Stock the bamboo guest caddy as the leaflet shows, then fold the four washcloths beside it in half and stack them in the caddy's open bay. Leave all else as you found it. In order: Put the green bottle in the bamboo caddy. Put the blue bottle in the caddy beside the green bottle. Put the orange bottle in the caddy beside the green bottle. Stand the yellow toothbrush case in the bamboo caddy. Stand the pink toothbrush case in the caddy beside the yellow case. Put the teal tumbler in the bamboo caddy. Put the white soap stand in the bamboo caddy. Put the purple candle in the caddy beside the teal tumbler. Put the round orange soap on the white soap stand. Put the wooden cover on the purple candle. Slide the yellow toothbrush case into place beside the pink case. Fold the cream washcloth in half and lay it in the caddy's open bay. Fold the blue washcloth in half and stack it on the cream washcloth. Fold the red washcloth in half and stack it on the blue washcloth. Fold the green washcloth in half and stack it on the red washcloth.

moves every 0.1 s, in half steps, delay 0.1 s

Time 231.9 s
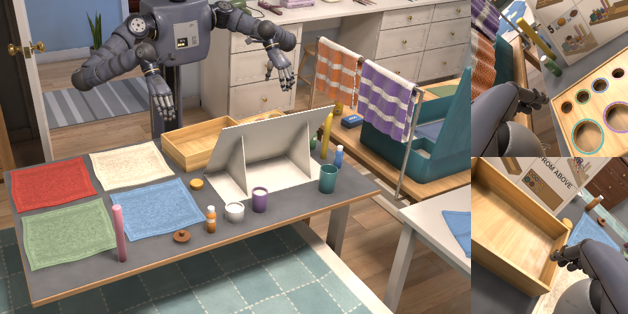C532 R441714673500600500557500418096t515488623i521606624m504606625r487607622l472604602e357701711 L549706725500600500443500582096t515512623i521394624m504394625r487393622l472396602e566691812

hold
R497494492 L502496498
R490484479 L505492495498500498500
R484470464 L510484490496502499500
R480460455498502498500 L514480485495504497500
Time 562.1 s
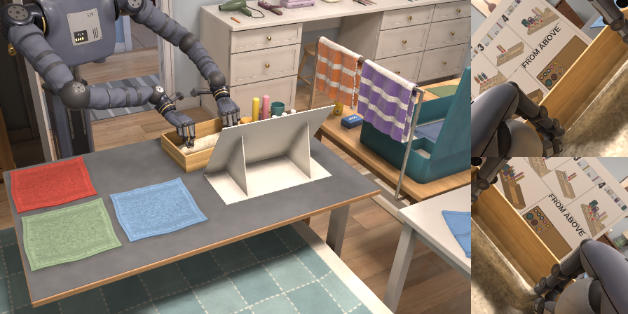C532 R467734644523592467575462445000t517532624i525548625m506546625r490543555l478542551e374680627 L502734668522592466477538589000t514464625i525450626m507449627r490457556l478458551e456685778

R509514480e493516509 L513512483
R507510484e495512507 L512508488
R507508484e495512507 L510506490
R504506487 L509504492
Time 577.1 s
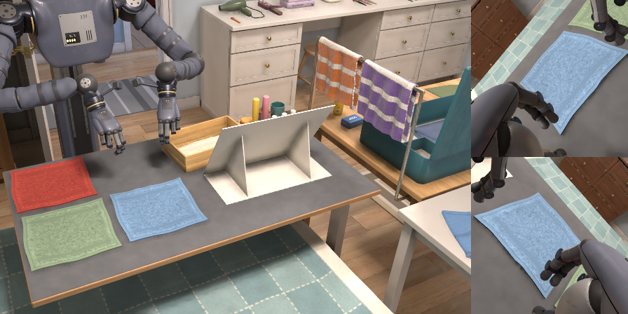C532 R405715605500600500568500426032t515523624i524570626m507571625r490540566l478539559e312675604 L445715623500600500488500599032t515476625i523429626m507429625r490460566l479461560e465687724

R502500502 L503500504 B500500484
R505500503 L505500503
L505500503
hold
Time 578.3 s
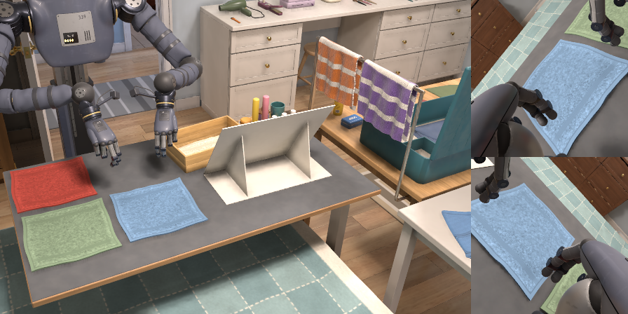C532 R407719593500600501566501425044t515517624i524576626m507576625r490540566l478539559e309675607 L447719609499600500491500600044t515482625i523423626m506423625r490460566l479461560e463687711

R538524439500496498500 L534526439500496498500
R538526437e538490499 L536526439
R536526437498498498500 L536528439498496498500
R536528439498496500500 L533530444
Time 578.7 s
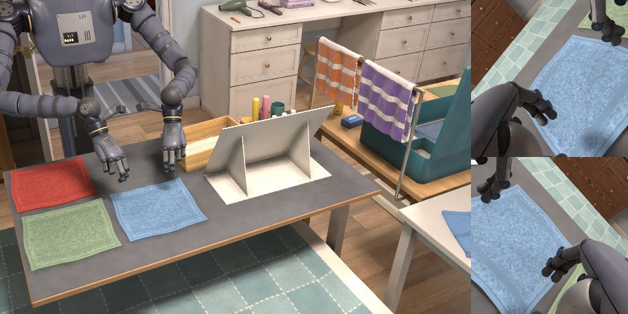C532 R415725579500600501568500426044t515517624i524576626m507577625r490540566l478539559e317674607 L455725596500600501489499599044t515482625i523423626m506423625r490460566l479461560e459685700

R532532450 L527532455
R525534459 L524534461
R520538466 L520536466
R519538468 L519538468
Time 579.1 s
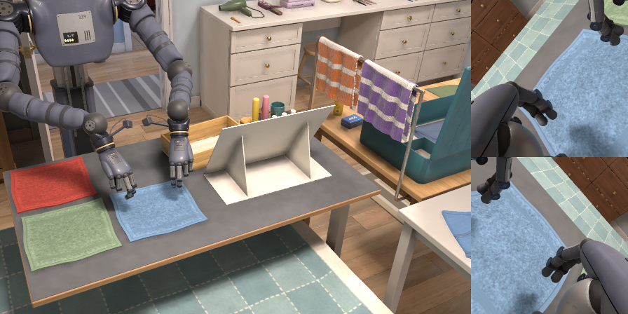C532 R421732568499600500569501427044t515517624i524576626m507577625r490540566l478539559e327673609 L461733586500600500488500599044t515482625i523423626m506423625r490460566l479461560e454683690

R516538473 L516536475
R513536480 L511534484
R508534490 L507532491
R502530498 L502528498
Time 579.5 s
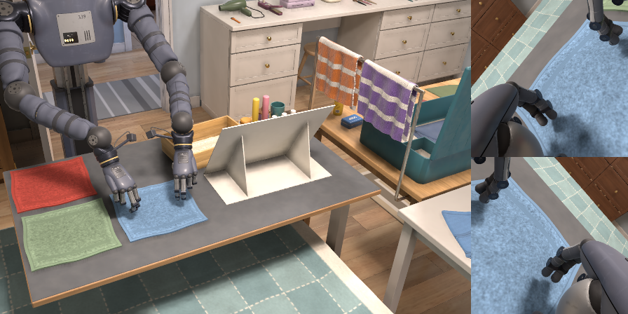C532 R425741562499600500569501427044t515517624i524576626m507577625r490540566l478539559e336674612 L464741581500600500488500599044t515482625i523423626m506423625r490460566l479461560e449681683

R498520500 L500520500
R500512500 L498512500
R502508500 L500506500
R500506500 L500506502
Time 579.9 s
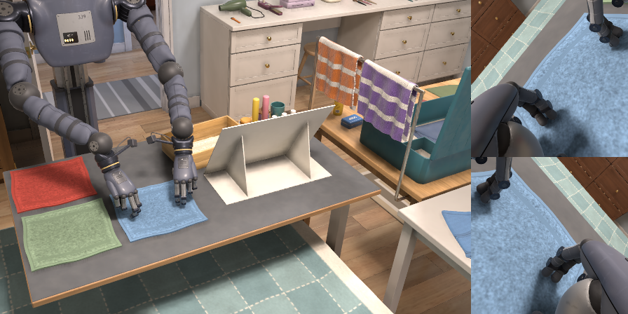C532 R425745562500600500569500427044t515517624i524576626m507577625r490540566l478539559e339675614 L464745581500600500488500599044t515482625i523423626m506423625r490460566l479461560e447681681

R500504500
Rt500501500 L500506500
R500504500 Li500501500m501501500
Lt500501499
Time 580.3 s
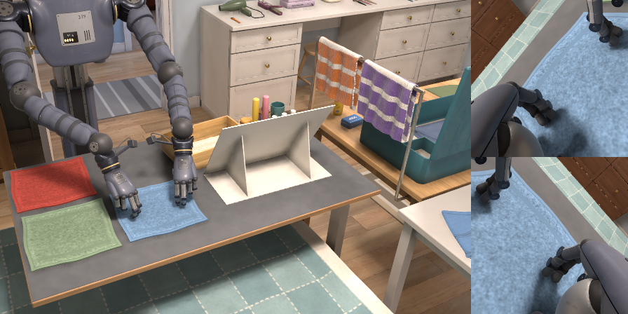C532 R425745562500600500569500427044t515517624i524576626m507576625r490540566l478539559e339675615 L464745581500600500488500599044t515482625i523423625m506423625r490460566l479461560e447681681

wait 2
Rt500505500i500496500m500496500 Lt500496500i500505500m500504500
Ri500495500m500495500 Lm500505500
Rt500505500i500495500 Li500505500
Rt500505500i500494500m500495500 L500504502t500496500i500506500m500505500
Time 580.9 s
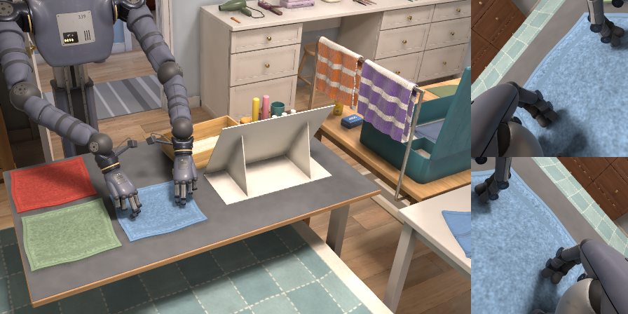C532 R425745562500600500569500427039t515520624i524573626m507573625r490540566l478539559e339675615 L464745581500600499487501599040t515481624i524426626m507427625r490460566l479461560e447681681

Ri500494500m500495500 Lt500496500i500506500m500505500
Rt500505500i500494500m500495500 Li500506500m500505500
Rt500505500i500493500m500495500 Lt500496500i500507499m500505500
Rt500505500i500493499m500495500 Lt500496500i500508499m500506500
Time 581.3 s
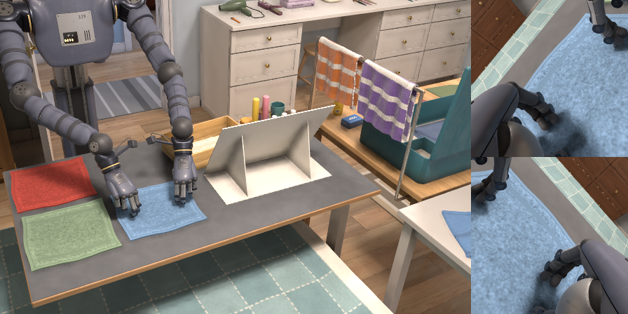C532 R425745562500600500569500427030t515523625i524568626m507569625r490540566l478539559e339675615 L464745581500600499488501599033t515478624i524430626m507432626r490460566l479461560e447681681

Rt500505500i500492499m500495500 Lt500496500i500507499
Rt500506500i500492499m500494500 Lt500495500i500506500m499506500
Rt500506500m500494500 Lt500495500i500505500m499507499
Rt501507500i499495500m499494500 Lt500495500i499505500
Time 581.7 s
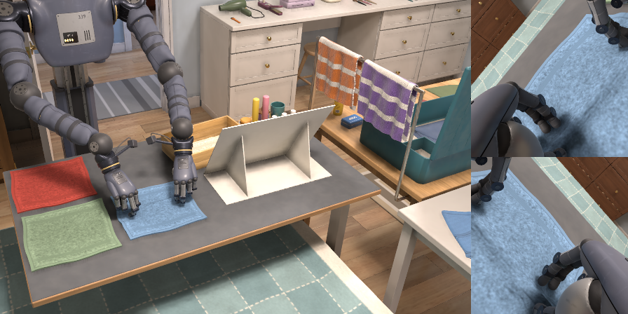C532 R425745562500600500569500427020t514527625i524560625m507564626r490540566l478539559e339675615 L463745581500600499488501599023t515475625i524438626m507436626r490460566l479461560e447681681

Rt501507499i499495500m499493499 Lt500494500i499506500m500507499
Rt501507499i500495500m499493499 Lt500494500i499506500m500506500
Rt500507499i500494500m500493499 Lt500493500i500507500m500505500
Ri500493500m500494500 Lt500493500i500508499m500506500
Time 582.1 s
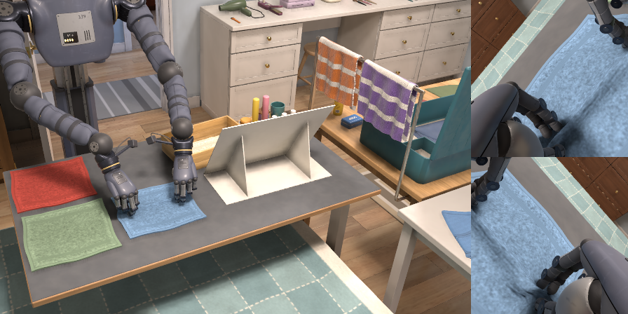C532 R425745562500600500569500427008t515534625i524556626m506558626r490540566l478539559e339675615 L463745581500600499488501599013t515470625i524442626m506443626r490460566l479461560e447681681

Rt500505500i499493499m500494500 Lt501493499i500508498m500506499
R498506500t500506499i499493498m500494499 Lt501492499i499508498m500506499
Rt500502499i499497499m500493499 Lt500492499m500507499
Rt500504499i499496499m500497499 Lt500497499
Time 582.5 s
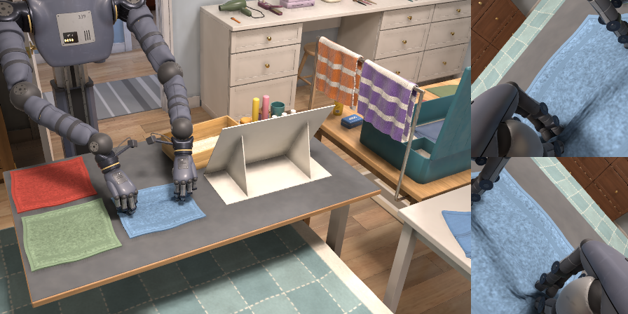C532 R425745562500600500569500427003t516535625i525553626m507554627r490540566l478539559e339675615 L464745581500600500488501599003t515466625i525449626m507447626r490460566l479461560e447681681

Rt501516495i497490497m499493496r500500499l501500499 Lt501485495i498507497m499507496r500500499l500500499
Rt502528489i495485494m498488492r500500497l501500497 Lt502473490i496513495m498512493r500500497l500500497
Rt503535484i494481492m498484490 Lt504464484i494517492m498516490
Rr500500497 Lr500500497l501500497
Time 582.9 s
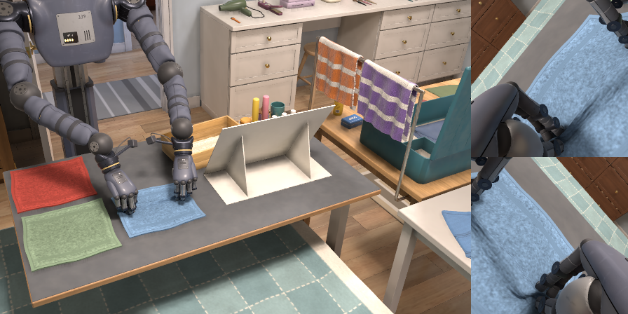C532 R425745563500600500569500427001t515536625i523552626m505552626r490540564l479539558e339675615 L463745581500600500488500599000t515464625i525450626m506449626r490460564l479461558e447681681

Rr500500497l501500497 Lr500500497l501499497
Lr500500497
Rr500500497 Lr500500497l500500498
Rr500500497l500500498 Lr500500497l500500498
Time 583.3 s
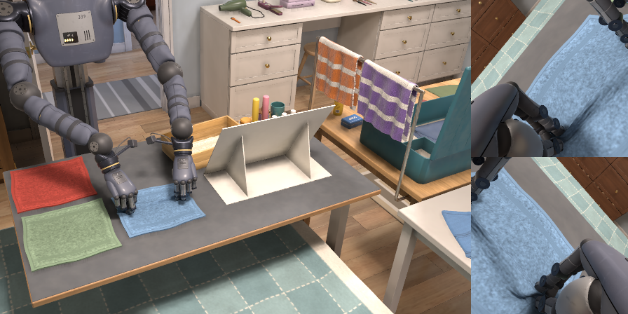C532 R425745562500600500569500427001t516535625i525551626m507552626r490540561l479539555e339675615 L463745581500600500488500599000t515464625i525451625m505450626r490460561l479460555e447681681

Ll500500498
Rr500501498l500501498 Lr500499498l500499498
hold
Rr499501498 Lr499499499l500499499
Rr499501499l500501499 Lr499499499l500499499
R498504500
R498500500r500502499l500501499 L502500502r500499499l500499499
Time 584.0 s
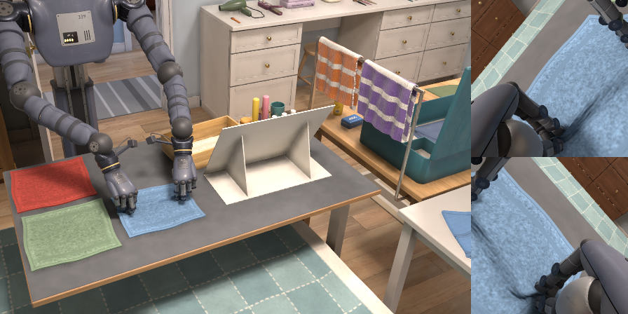C532 R425745562500600500569500427001t516536625i525551626m507552626r490541557l479540552e339675615 L463745581500600500488500599000t515464625i525451625m505450626r490459557l479459552e447681681

R498496498l500501499 L502494502r500499499
R498486498 L502486502
R498478500r500501499 L502480500r500498499
R500474500 L500474500
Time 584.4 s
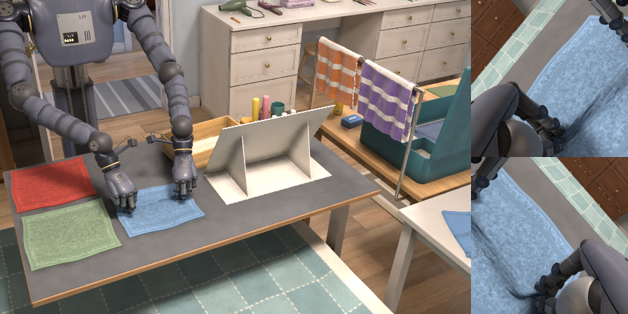C532 R425744562500600500569500427001t516535625i525551626m507552626r490542556l478542551e338675614 L464744581500600500487500599000t515463625i525451625m505450626r490458556l478458551e448681682

R500474500 L500472500
R498472500 L500474502
R496470503e485486484 L500472502
R495462505 L497464505
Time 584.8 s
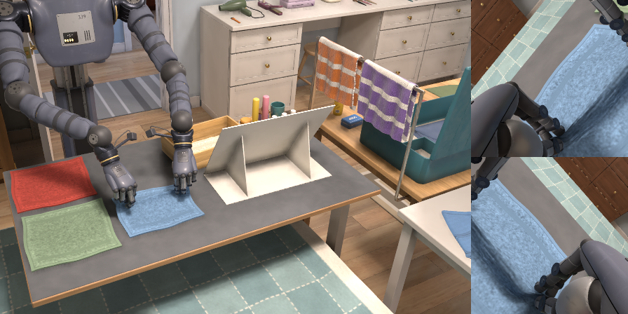C532 R425738563500600500569500427001t516535625i525551626m507552626r490543556l478542550e336673612 L464738581500600500487500599000t515463625i525451625m505450626r490457556l478458551e450680683

R493454507 L495454509
R493448509 L494450511
R494448511 L494450511
R492448510 L494450511e522488510
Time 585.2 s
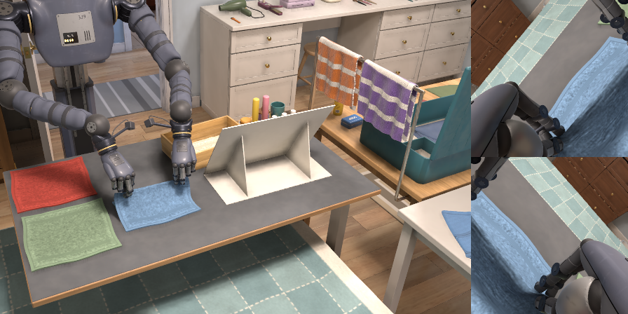C532 R424728564500600500569500427001t516535625i525551626m507552626r490543556l478542550e331670608 L463729582501600500487500599000t515463625i525451625m505450626r490457556l478458551e453680686

R492450510 L492450512
R490452514 L492452514
R487454517t504535484 L491452516
R484454523 L487454520
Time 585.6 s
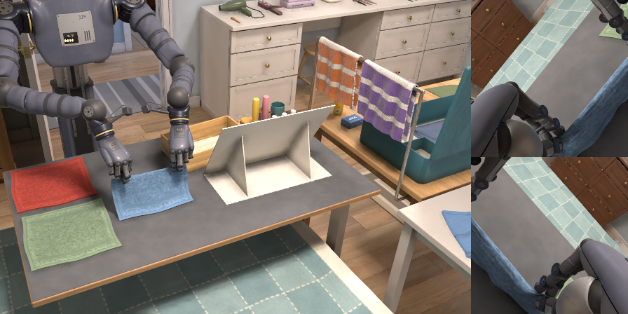C532 R422717567500600500569500427000t515536625i525550626m507552625r490543556l478542550e327667606 L461718585501600500487500599000t515463625i525451625m505450626r490457556l478458551e457678689

R481456530e471484487 L482456527
R476460539500502500500m498484491 L478460536
R471466544 L475464543
R470468548 L471466546502502502500
